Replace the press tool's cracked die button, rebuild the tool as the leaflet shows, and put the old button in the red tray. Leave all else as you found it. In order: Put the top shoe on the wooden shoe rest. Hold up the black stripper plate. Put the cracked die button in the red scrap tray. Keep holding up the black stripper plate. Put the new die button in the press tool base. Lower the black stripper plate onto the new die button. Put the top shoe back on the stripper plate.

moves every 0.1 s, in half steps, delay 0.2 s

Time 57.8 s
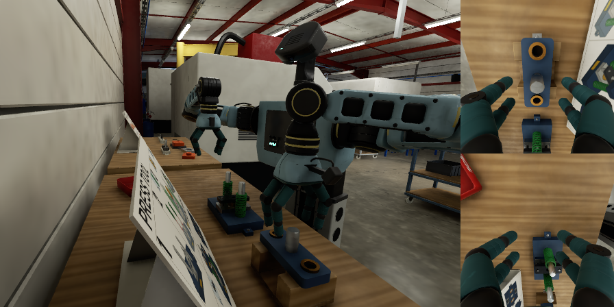C511 R481540460501600500593499537057t518464631i519537631m481537631r481463631e457507529 L534556355500600500407500463070t519543631i519457631m481457631r481543631e609504341

L504558500
L503536502
hold
hold
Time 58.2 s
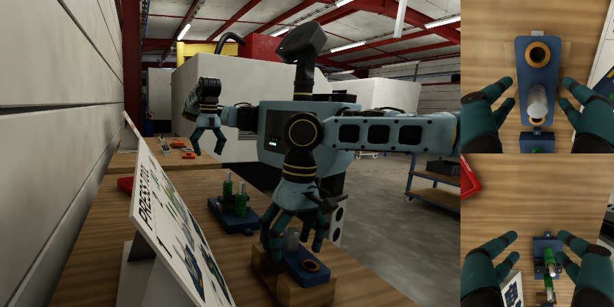C511 R481540460501600500593499537057t518464631i519537631m481537631r481463631e457506529 L534566355500600500407500463070t519543631i519457631m481457631r481543631e609506341

Lt500495500i500506500m500506500r500495500
Lt500489500i500512500m500512500r500489500
Lt500489500
Lt500493499i500512499m500511499r500489499
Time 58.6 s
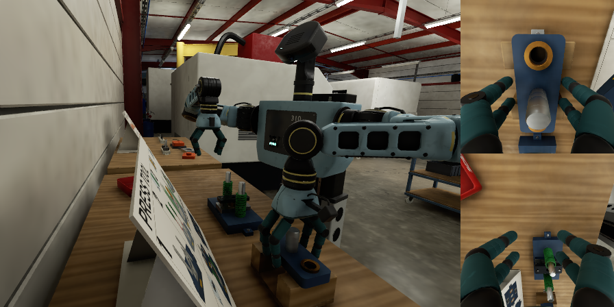C511 R481540460501600500593499537057t518464631i519537631m481537631r481463631e457506529 L534568355500600499407500463060t519538632i519461631m481461631r481539632e609506341

Lt500483496i500527493m500527493r500473493
Lt500472491i500542484m500542484r500458484
L502496501t500471491i500544482m500544482r500456482
L502478501
L502456501i500543483m500543483r500457483
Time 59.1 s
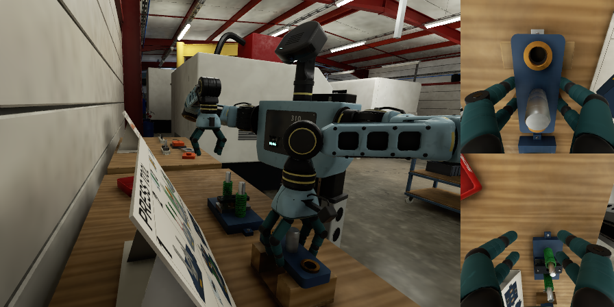C511 R481540460501600500593499537057t518464631i519537631m481537631r481463631e457506529 L534568355500600500407500463053t519535631i519465631m481465631r481535631e609506341

L501420503t500473492i500542483m500542483r500458483
L499390509i500542484m500542484r500459484
L490364529
L482362552500500500500
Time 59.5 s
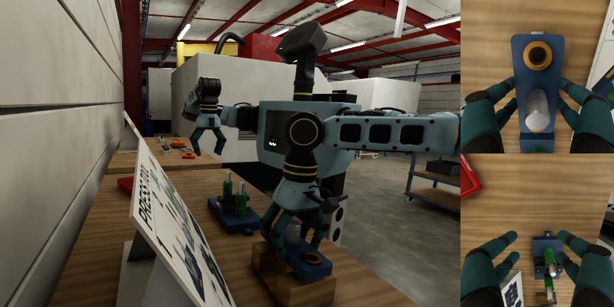C511 R481540459501600501593499537057t518464631i519537631m481537631r481463631e457506529 L534560355500600500407500463053t519535631i519465631m481465631r481535631e609504341

L469382582t500474493i500541485m500541485r500459485e438448499
L459412608e418446502
L452436624e405446505
L449448632e394446513
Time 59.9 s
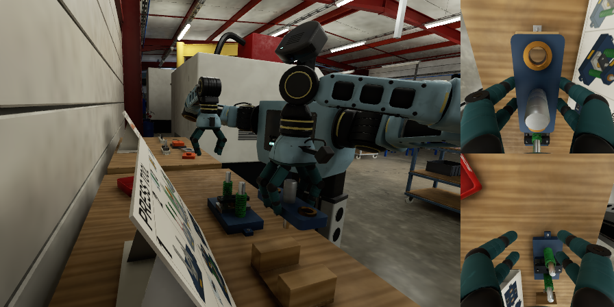C511 R481540459501600501593499537057t518464631i519537631m481537631r481463631e457506529 L529541367500600500407500463053t519535631i519465631m481465631r481535631e602497341

L447458636e389446521
L449464637e385450531
L448470639e382452541
L448474639e383456551
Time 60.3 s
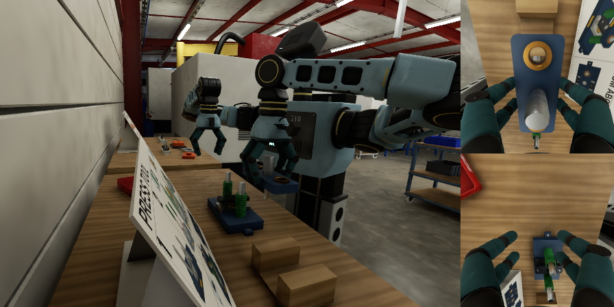C511 R481540460501600501593499537057t518464631i519537631m481537631r481463631e457506529 L522536385500600499407500463053t519535631i519465631m481465631r481535631e585489343

L448480639e385460561
L448486639e386466570
L449496637e392474576
L454510628e400484578
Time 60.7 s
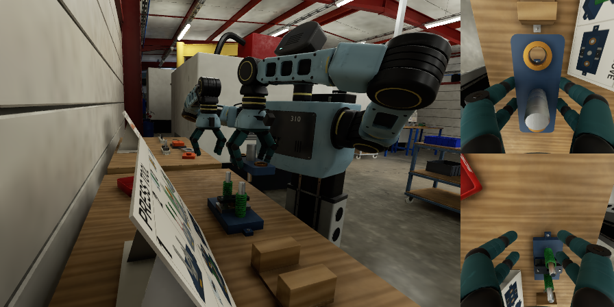C511 R481540460501600501593499537057t518464631i519537631m481537631r481463631e457506529 L513534406501600499407500463053t519535631i519465631m481465631r481535631e566482352

L467536598e422500559
L479558564e447514536
L492560530e470520515
L500550512e484518504
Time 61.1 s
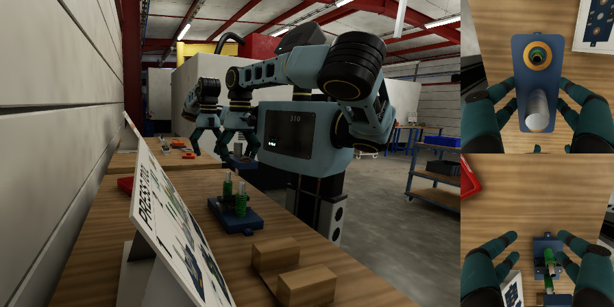C511 R481540460501600500593499537057t518464631i519537631m481537631r481463631e457506529 L506539423501600499407500463053t519535631i519465631m481465631r481535631e552481362

L502528504e493512500
L503510502e497504501
hold
hold
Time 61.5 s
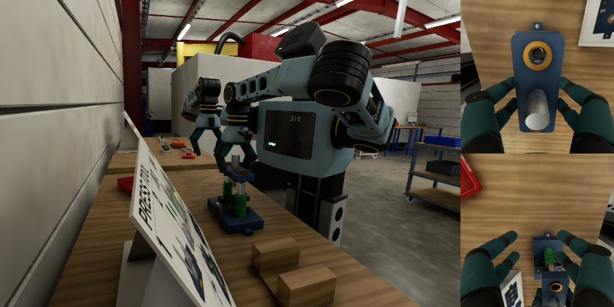C511 R481540460501600500593499537057t518464631i519537631m481537631r481463631e457506529 L506547424500600500407500463053t519535631i519465631m481465631r481535631e550484363

hold
hold
hold
L505494499500498500500
L505500499
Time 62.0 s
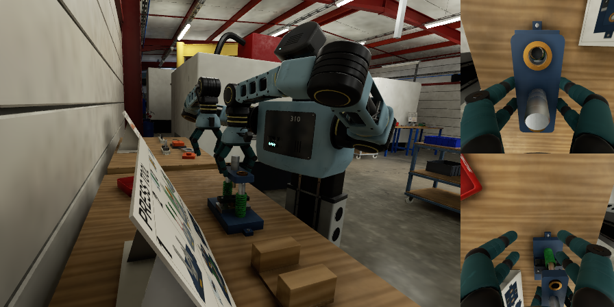C511 R481540460501600500593499537057t518464631i519537631m481537631r481463631e457506529 L506547424500600500407500463053t519535631i519465631m481465631r481535631e550484363

L505504499502498501500
L504506500
L504504500
L504504500
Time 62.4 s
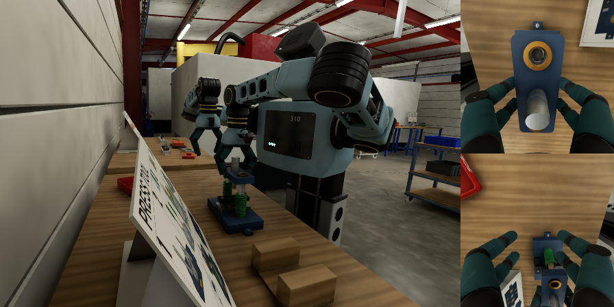C511 R481540460501600500593499537057t518464631i519537631m481537631r481463631e457507529 L506549424500600500408500462053t519535631i519465631m481465631r481535631e550485362

L504504500
L503506499
L503506499
L504506500
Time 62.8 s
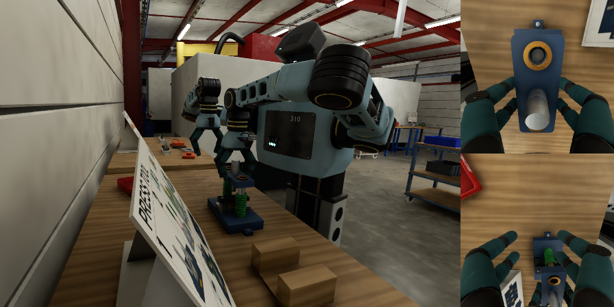C511 R481540460501600500593499537057t518464631i519537631m481537631r481463631e457507529 L506551424500600501408500462053t519535631i519465631m481465631r481535631e550486362

L504506500
L504506500
L503506499
L503506499
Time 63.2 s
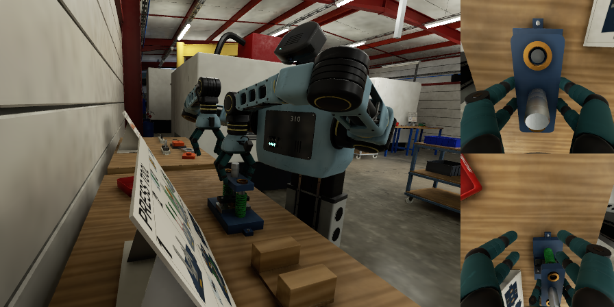C511 R481540460501600500593499537057t518464631i519537631m481537631r481463631e457507529 L506554424500600501408500462053t519535631i519465631m481465631r481535631e549487362

L503506499
L504504500
L504500500
hold
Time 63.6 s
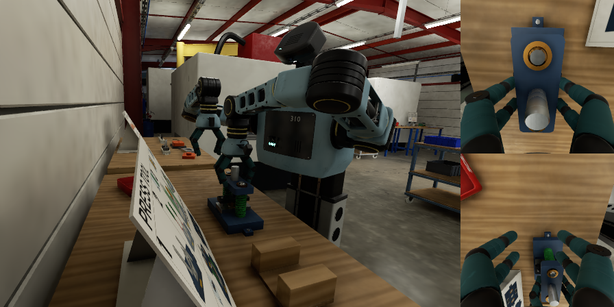C511 R481540460501600500593499537057t518464631i519537631m481537631r481463631e457507529 L506556424500600501408500462053t519535631i519465631m481465631r481535631e549488362

hold
L503502499t500480496i500531491m500531491r500469491
Lt500493499i500511498m500511498r500489498
Lt500501500i500499500m500499500r500501500
Lt500503500i500497500m500497500r500503500
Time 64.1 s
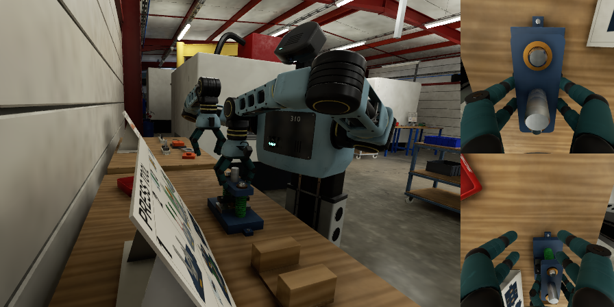C511 R481540460501600500593499537057t518464631i519537631m481537631r481463631e457506529 L506557424500600500408500462054t519535631i519465631m481465631r481535631e549488362

Lt500505500i500495500m500495500r500505500
Lt500505500i500495500m500495500r500505500
hold
Lt500501500i500499500m500499500r500502500
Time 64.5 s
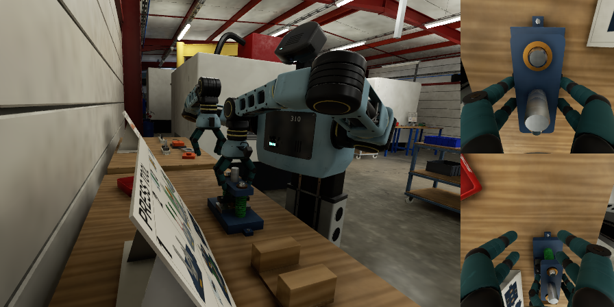C511 R481540460501600500593499537057t518464631i519537631m481537631r481463631e457507529 L506557424500600500408500462063t519540631i519460631m481460631r481540631e549488362

L504494500t500505500i500495500m500495500r500505500
L504476500t500516500i500484500m500484500r500516500
L504450500
L504418498t500510500
L508394493
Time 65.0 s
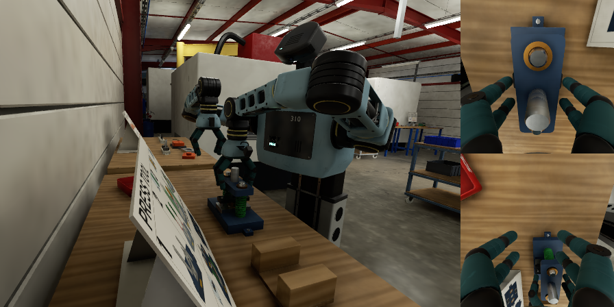C511 R481540460501600500593499537057t518464631i519537631m481537631r481463631e457507529 L506555424500600500408500462085t519551631i519450631m481450631r481550632e549487362

L527388474
L547396451
L570420427
L583444412
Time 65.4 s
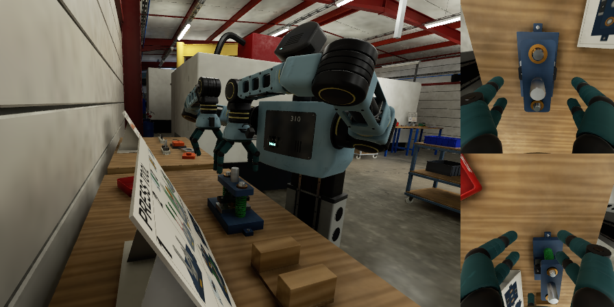C511 R481540460501600500593499537057t518464631i519537631m481537631r481463631e457507529 L508540422499600501408500462098t519558631i519443631m481443631r481557631e555481360

L590464404
L587474405e615512444
L575480418
L559484437
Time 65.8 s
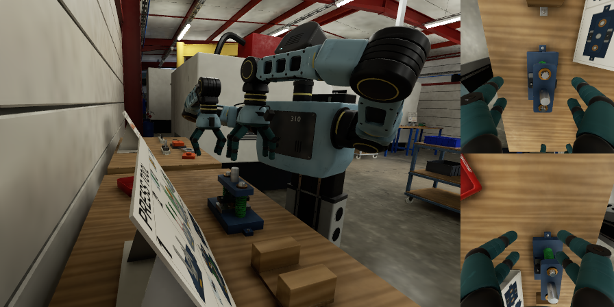C511 R481540460501600500593499537057t518464631i519537631m481537631r481463631e457507529 L521530407499600501408499462098t519558631i519443631m481443631r481557631e572482350

L539490460
hold
hold
hold
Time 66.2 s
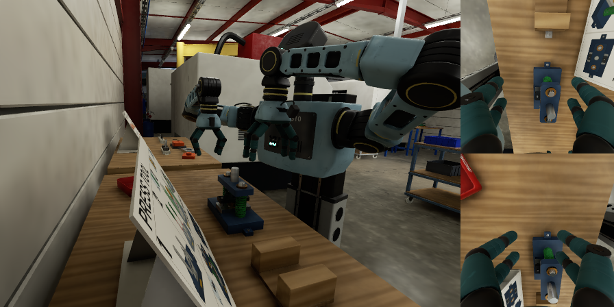C511 R481540460501600500593499537057t518464631i519537631m481537631r481463631e457506529 L528528399499600501408500462098t519558631i519443631m481443631r481557631e583484346

hold
hold
hold
hold
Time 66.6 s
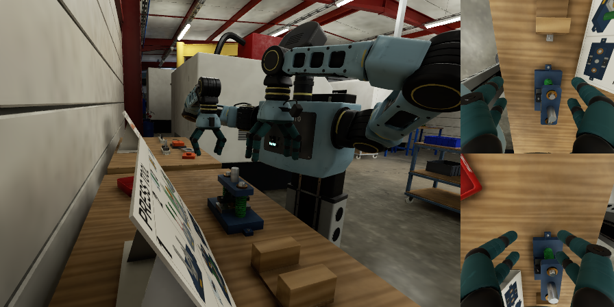C511 R481540460501600500593499537057t518464631i519537631m481537631r481463631e457506529 L529528399500600501408500462098t519558631i519443631m481443631r481557631e583484346

L504500500
hold
hold
hold
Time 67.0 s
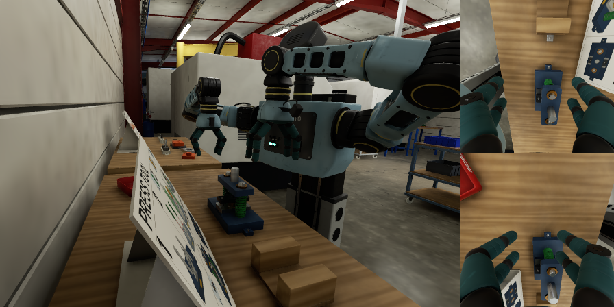C511 R481540460501600500593499537057t518464631i519537631m481537631r481463631e457506529 L529528398500600500408500462098t519558631i519443631m481443631r481557631e583484346

hold
hold
hold
hold
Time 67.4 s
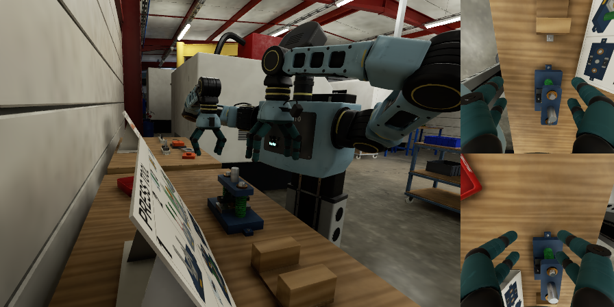C511 R481540460501600500593499537057t518464631i519537631m481537631r481463631e457506529 L529528398500600500408500462098t519558631i519443631m481443631r481557631e583484346

done
